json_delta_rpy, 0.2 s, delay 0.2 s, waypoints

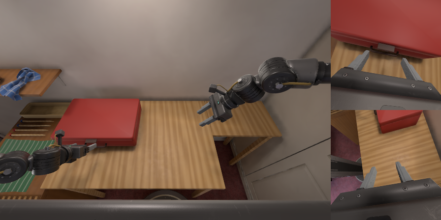R 452 -157 300, 0 58 -82, 100 -1 0, 55. L 387 408 143, 59 0 -81, 0 -100 0, 90. Base. Head 0 52. Camera 125 0 771, 62 0 -79, 0 -100 0

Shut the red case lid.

{"right": {"position": {"x": 0.5, "y": 0.1, "z": 0.4}, "rotation": {"roll": 0.0, "pitch": -0.1, "yaw": -0.3}}, "left": {"position": {"x": -18.2, "y": -0.5, "z": 31.6}, "rotation": {"roll": -0.1, "pitch": 5.9, "yaw": -0.1}}, "base": {"forward": -0.1, "left": 0.0, "turn_left": 0.0}}
